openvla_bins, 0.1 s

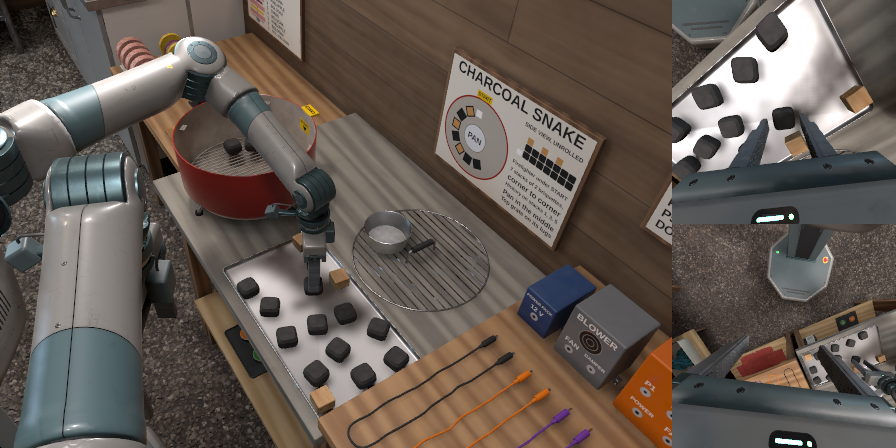R -219 160 675, -3 72 70, -1 -70 72, 128. L -53 119 1280, -3 71 70, -9 -70 71, 57. Base. Camera 1034, 3 -72 -70

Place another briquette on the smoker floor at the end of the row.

128 128 128 128 128 128 255 128 131 131 128 128 128 114 128 128 128
